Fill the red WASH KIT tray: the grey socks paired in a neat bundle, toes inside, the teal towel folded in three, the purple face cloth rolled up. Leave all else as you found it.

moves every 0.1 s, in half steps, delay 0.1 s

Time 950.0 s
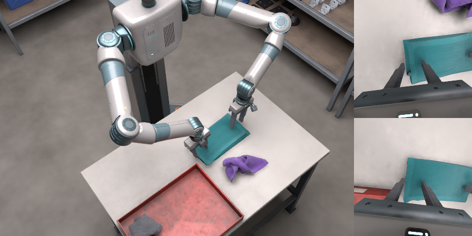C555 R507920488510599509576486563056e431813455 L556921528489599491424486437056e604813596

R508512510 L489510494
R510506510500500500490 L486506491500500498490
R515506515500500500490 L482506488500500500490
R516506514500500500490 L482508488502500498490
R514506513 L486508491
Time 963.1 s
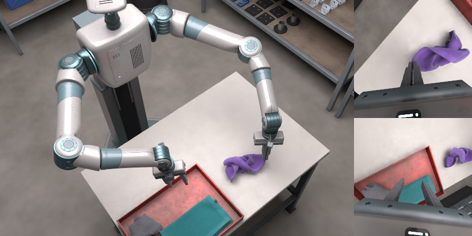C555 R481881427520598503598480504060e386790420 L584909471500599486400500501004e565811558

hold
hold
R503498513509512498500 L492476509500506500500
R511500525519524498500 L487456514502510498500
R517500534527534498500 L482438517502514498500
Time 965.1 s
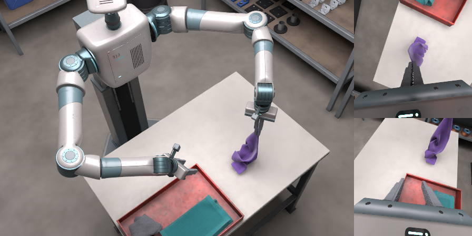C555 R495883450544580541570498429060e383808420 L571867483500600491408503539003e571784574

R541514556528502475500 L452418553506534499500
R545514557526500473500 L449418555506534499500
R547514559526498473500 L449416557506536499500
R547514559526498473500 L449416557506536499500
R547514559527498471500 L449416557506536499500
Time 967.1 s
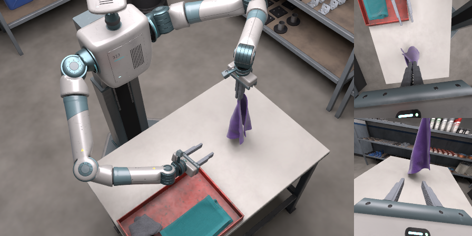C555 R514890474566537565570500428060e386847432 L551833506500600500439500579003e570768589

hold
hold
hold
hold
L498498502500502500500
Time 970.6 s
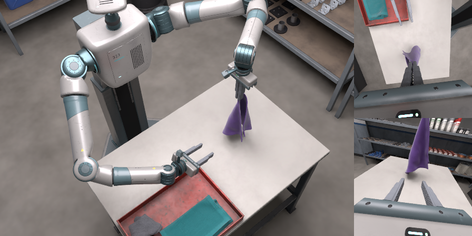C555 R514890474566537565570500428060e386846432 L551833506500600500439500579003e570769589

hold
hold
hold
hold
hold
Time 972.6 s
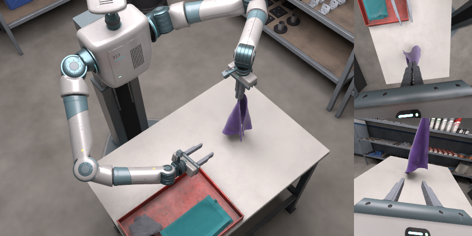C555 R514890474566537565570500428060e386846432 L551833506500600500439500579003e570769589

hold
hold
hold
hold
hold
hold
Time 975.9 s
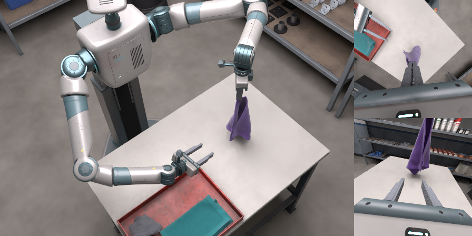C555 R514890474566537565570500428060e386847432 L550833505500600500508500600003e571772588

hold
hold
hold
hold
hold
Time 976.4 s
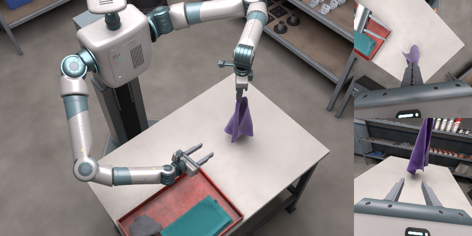C555 R514890474566537565570500428060e386847432 L550833505500600500508500600003e571772588

hold
hold
hold
hold
hold
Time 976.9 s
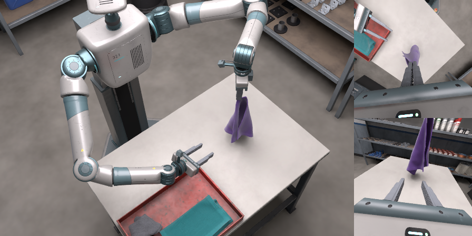C555 R514890474566537565570500428060e386847432 L550833505500600500508500600003e571772588

hold
hold
hold
hold
hold
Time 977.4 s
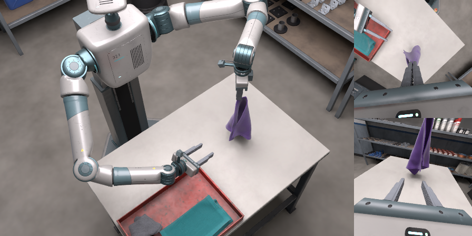C555 R514890474566537565570500428060e386847431 L550833505500600500508500600003e571772588

hold
hold
hold
hold
hold
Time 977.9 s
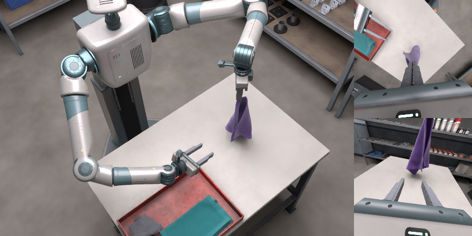C555 R514890474566537565570500428060e386847432 L550833505500600500508500600003e571772588

hold
hold
hold
hold
hold
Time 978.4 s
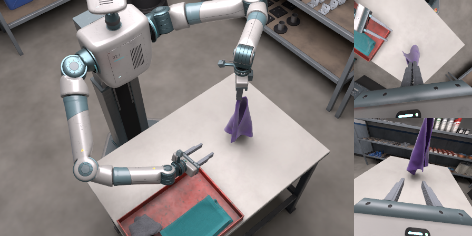C555 R514890474566537565570500428060e386847432 L550833505500600500508500600003e571772588

hold
hold
hold
hold
hold
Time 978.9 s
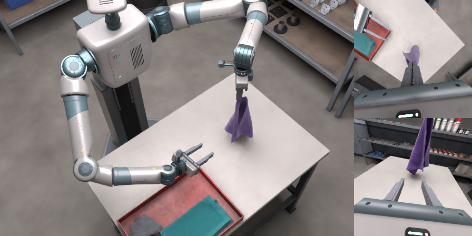C555 R514890474566537565570500428060e386847432 L550833505500600500508500600003e571772588

hold
hold
hold
hold
hold
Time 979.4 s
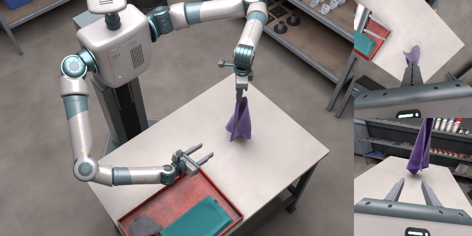C555 R514890474566537565570500428060e386847432 L550833505500600500508500600003e571772588

hold
hold
hold
hold
hold
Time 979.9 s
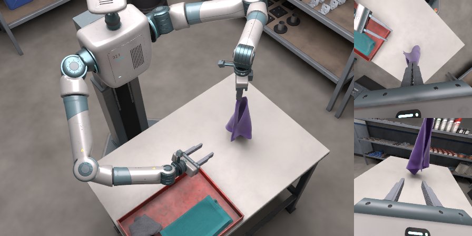C555 R514890474566537565570500428060e386847431 L550833505500600500508500600003e571772588

hold
hold
hold
hold
hold
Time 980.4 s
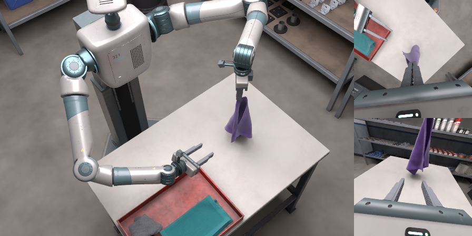C555 R514890474566537565570500428060e386847432 L550833505500600500508500600003e571772588

hold
hold
hold
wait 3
R535504508505504495491
R572508515509508488482
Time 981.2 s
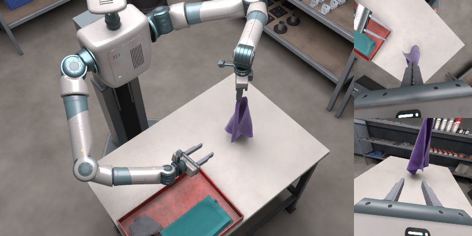C555 R515890474566537565570500428058e387847432 L550833505500600500508500600003e571772588

R601512526514512484500
R608512531514512484500 L500498502
R601510536511512488500
R591508542e579532550
R580506548503506495500e575518543
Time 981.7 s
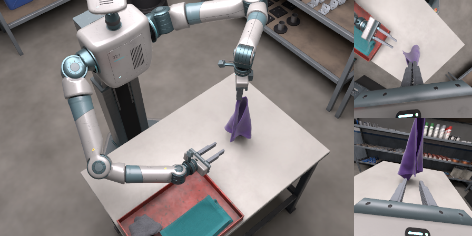C555 R533893479573526563565500424042e402858442 L551833505500600500508500600003e571772588

R571504550503504497485e574508536
R562502546500502498500e567504533
R555500538
R539498529
R523498517
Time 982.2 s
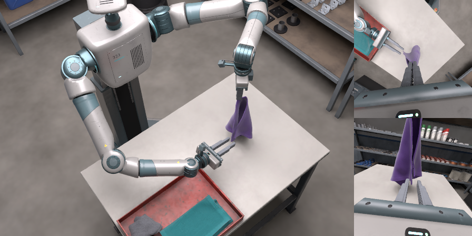C555 R547894488575524562564500423027e414859448 L551833506500600500508500600003e571772588

hold
R502498502
hold
R498498502500500500473
hold
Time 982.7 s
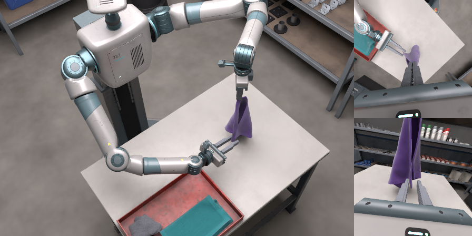C555 R549894489575524562564500423025e415859449 L551833506500600500508500600003e571771588

hold
hold
hold
hold
hold
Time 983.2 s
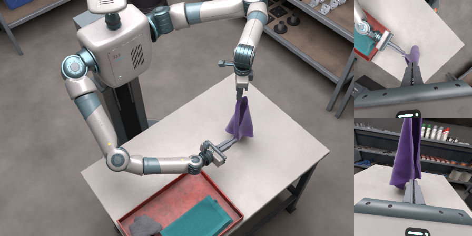C555 R549894489575524562564500423003e415859449 L551833506500600500508500600003e571771588

hold
R496496501
hold
hold
hold
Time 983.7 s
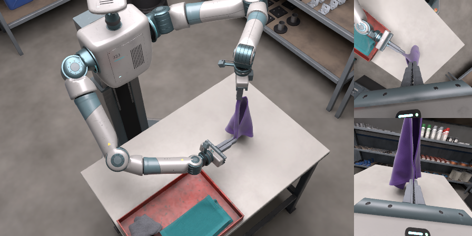C555 R549894490575524562564500423003e415859449 L551833506500600500508500600003e571771588

hold
hold
hold
hold
hold
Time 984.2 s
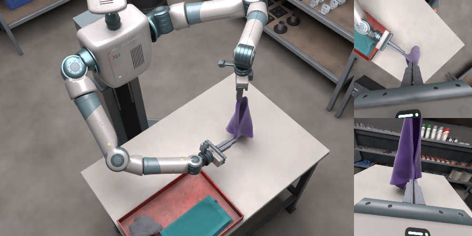C555 R549894489575524562564500423003e415859449 L551833506500600500508500600003e571771588

hold
hold
hold
hold
hold
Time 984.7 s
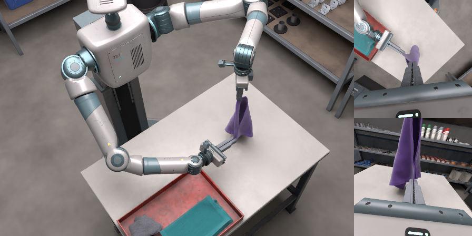C555 R549894489575524562564500423003e415859449 L551833506500600500508500600003e571771588

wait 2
Re503514513
Re501528525
Re501540535
Re499544541
Re503546546
Re504546548
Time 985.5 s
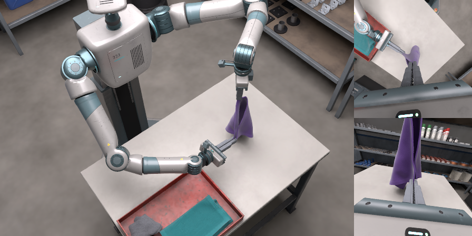C555 R549893490575524562564500423003e414865454 L551833506500600500508500600003e571771588

Re506546550
R489496502499502504500e497544544 L495498505500498502500
R467486511493510513500e463528509 L486504519499492504500
R441474520487518522500e434502465 L478508536498486508500
R420462530484522529500e419480438 L471512549498482510500
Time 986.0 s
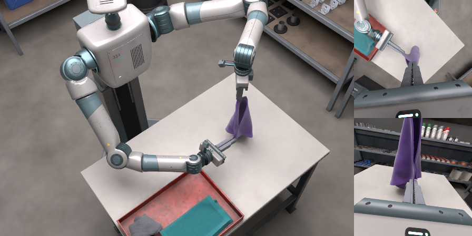C555 R547893490575528560562501421003e409872459 L550833507499600500505500600003e571772590

R411456536483524531500e427472438 L468514555499480512500
R408456538485524532500e443474451 L468516556499478512500
R401454540484526535500e460478465 L467520560501476515500
R393450543481530541500 L465522568501472515500
R382444544476530544500 L459524575501470516500
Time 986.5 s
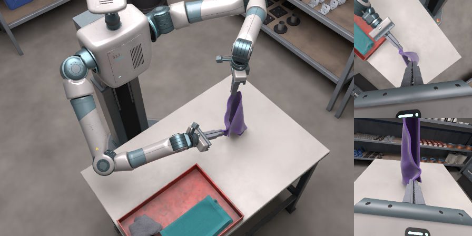C555 R530885498575551543548503413003e398868449 L544837517491600498491501600003e572776602

R378438546474528548500 L456524581501468516500e499526584
R376434545473518551500 L453526584501468516500e495524591
R377430547472506555500 L453526588501468516500
R377430551471494559500 L450528590500468518500
R376426553472482564500 L447530593500466518500
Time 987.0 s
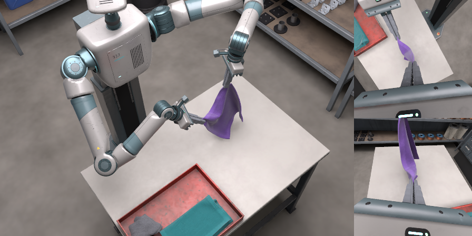C555 R507873507558578523536501407003e410855444 L536842533481598495470499595003e571782620

R376424555472472566500e632332475 L447530597500466518500
R374420555473466568500e628288476 L447530597500468518500
R374418555473462568500e618258484 L446530599502468521500
R374418555475462568500e605252504 L447530597503470523500
R392430547479468559500e584290520 L454524582504474521500
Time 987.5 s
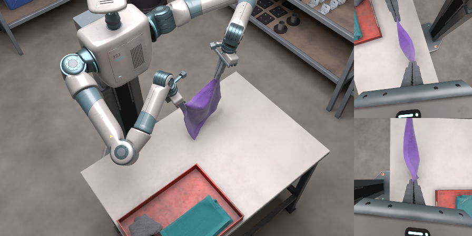C555 R484858518518597513552502415003e434817440 L527848552471595490450494586002e564791644

R428452532487480540500e553364521 L468514553503484515500
R460474516e524430513 L482506525
hold
hold
hold
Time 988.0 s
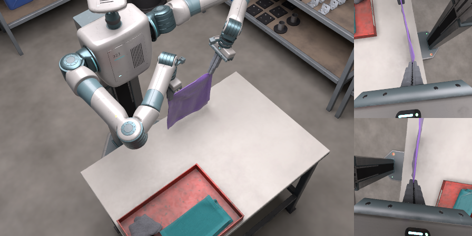C555 R473851523495600507560508421003e440800443 L522851560464592488443488582002e561793652

hold
hold
hold
R498498502 L498498502
R498500502
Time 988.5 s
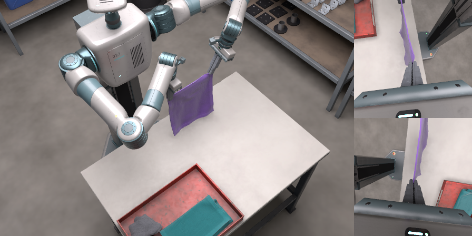C555 R473851523495600507560508421003e441800443 L522851561464592488443488582002e560793652

hold
hold
hold
R498498502
L496498501
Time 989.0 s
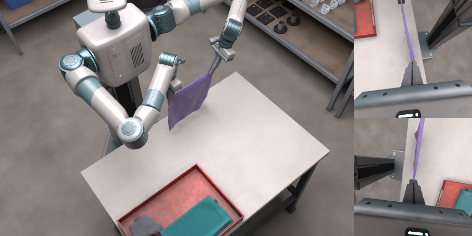C555 R473851523495600507560508421003e441800443 L522851561464592488443488582002e560793652

hold
hold
hold
hold
hold
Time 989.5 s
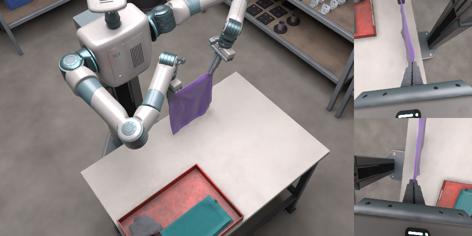C555 R473851523495600507560508421003e441800443 L522851561464592488443488582002e560793652

hold
hold
hold
hold
hold
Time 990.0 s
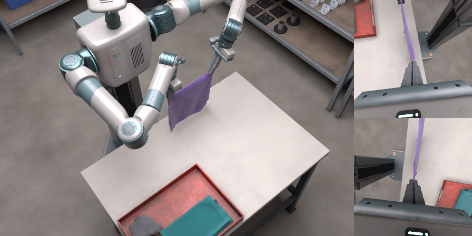C555 R473851523495600507560508421003e441800443 L522851561464592488443488582002e560793652

hold
hold
hold
hold
hold
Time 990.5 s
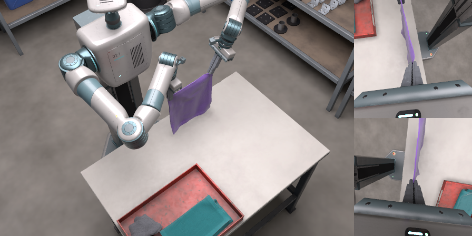C555 R473851523495600507560508421003e441800443 L522851561464592488443488582002e560793652

hold
hold
hold
hold
hold
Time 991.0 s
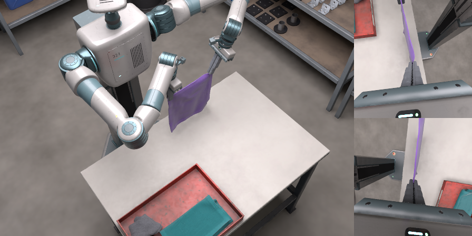C555 R473851523495600507560508421003e441800443 L522851561464592488443488582002e560793652

hold
hold
hold
hold
hold
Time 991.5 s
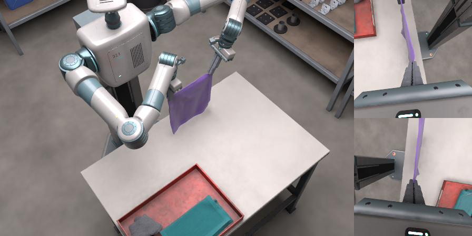C555 R473851523495600507560508421003e441800443 L522851561464592488443488582002e560793652

hold
hold
hold
hold
hold
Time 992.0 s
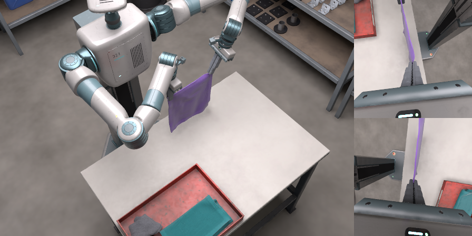C555 R473851523495600507560508421003e441800443 L522851561464592488443488582002e560793652

hold
hold
hold
hold
hold
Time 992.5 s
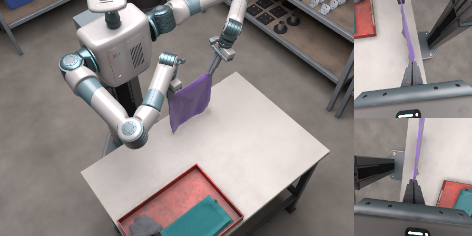C555 R473851523495600507560508421003e441800443 L522851561464592488443488582002e560793652

hold
hold
hold
hold
hold
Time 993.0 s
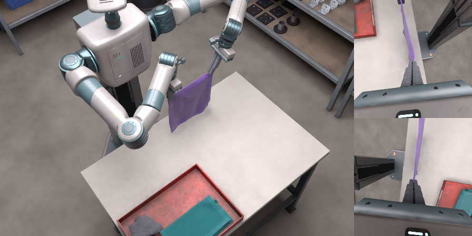C555 R473851523495600507560508421003e441800443 L522851561464592488443488582002e560793652

hold
hold
hold
hold
hold
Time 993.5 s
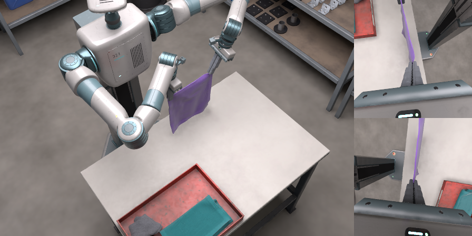C555 R473851523495600507560508421003e441800443 L522851561464592488443488582002e560793652

hold
hold
hold
hold
R520514472 L520508472498498498500
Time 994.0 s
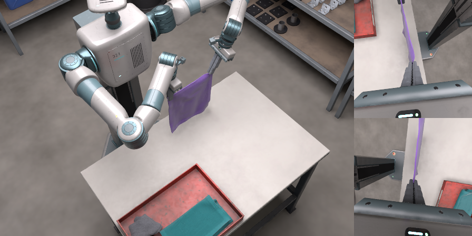C555 R473851523495600507560508421003e441800443 L522851561464592488443488582002e560793652

R545532444 L545518442499498496500
R562550419 L562532419497498493500
R566562412 L568544410497498493500
R563574413 L565560416497498493500
R560582421 L560574421
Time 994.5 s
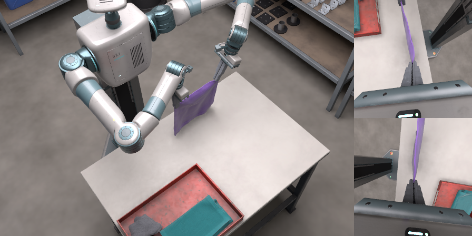C555 R483859511494600507560509421003e435806440 L532857549466593487443490581002e566792640

R555590426 L557586426
R552594427 L554594428e525512420
R550598427 L554598430
R550600429 L552600429
R550600429 L552598429
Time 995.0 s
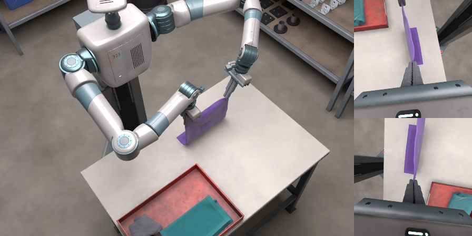C555 R494877497494600507560509421003e432817439 L543874534467593487442491581002e571795625

R551600431 L551600431
R550600431 L551600431
R549596435 L549596435
R533570452 L535570452
R518540473
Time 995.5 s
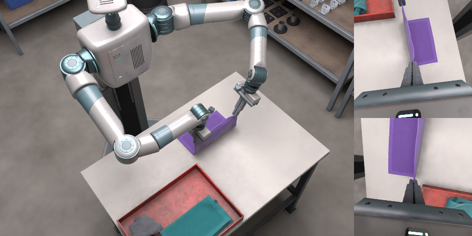C555 R504897483494600507560509421003e432826441 L554894521467593487442491581002e574802609

hold
R498502500500498500500
hold
hold
hold
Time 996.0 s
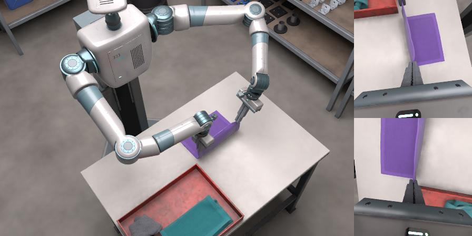C555 R506900481495600507561509421003e432827441 L555897519468594486442492581002e574803608

R498498500
hold
L496498499
L496496499
L497498497
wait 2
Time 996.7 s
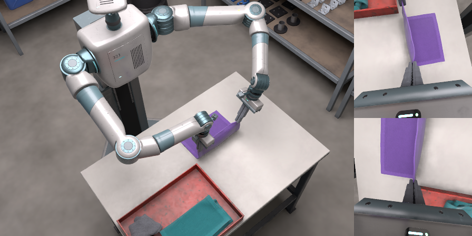C555 R506900481494600507561509421003e432827442 L555897518468594486442492581002e574803607

hold
hold
R508520483507502504500 L513526478507502506500e501514447
R520544465512502509500 L528554457512506509500e499532400
R533564450509502506500 L539576441509504506500e497542391
R539572443500500500500 L542580435500500498500e493548409
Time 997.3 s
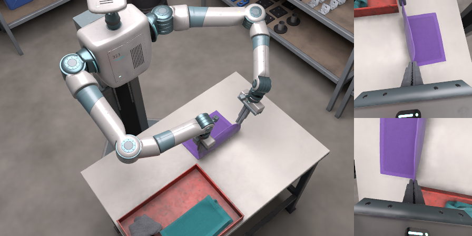C555 R508904478492599511560514421003e434829444 L558902515464593490444487582002e574806597

R535566452488500491500 L536570448490496490500e494536454
R524552464481500486500 L526552465483492486500
R510536480472500480500 L511534486476488480500
R501522494469500475500 L500518502470486475500
R490512508465498472500 L488508516465484472500
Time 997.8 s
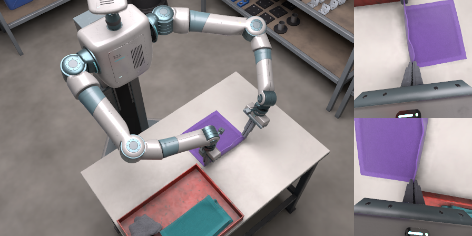C555 R514916470498600501560502420003e434832445 L564914507471594482440497580002e574811596

R484508517464498470500 L478504526461484471500
R480508524463500472500 L471508533461484473500
R478510528463500472500 L466512536462486476500
R478514528465500474500 L464518535464486476500e480546594
R478516528467500474500 L466522536466486476500e474560593
